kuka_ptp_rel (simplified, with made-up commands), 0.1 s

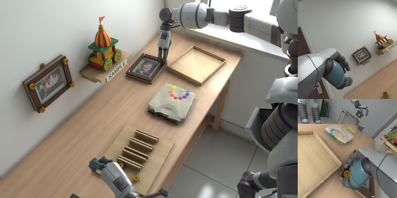R joints 92 42 -83 43 122 -85 -109, 795 -428 52, 1 2 -100, -22 98 1, 37, tips 22 29 154, 34 86 155, 9 86 155. L joints 122 112 -130 129 -81 -20 150, 534 472 247, 75 -15 -64, -63 13 -77, 24, tips 21 -35 153, 30 -80 155, 6 -80 155. Torso joints 491. Base. Camera 115 820 1112, 38 -60 -71, -85 -53 -1

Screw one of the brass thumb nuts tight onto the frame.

R: PTP_REL {A1 0.31, A2 -1.91, A3 -0.18, A4 -3.15, A5 -1.13, A6 -2.92, A7 -4.73}
R: GRIP(37.2)
L: PTP_REL {A1 -0.02, A2 -0.07, A3 0.01, A4 0.02, A5 0.23, A6 -0.03, A7 -0.23}
L: GRIP(24.3)
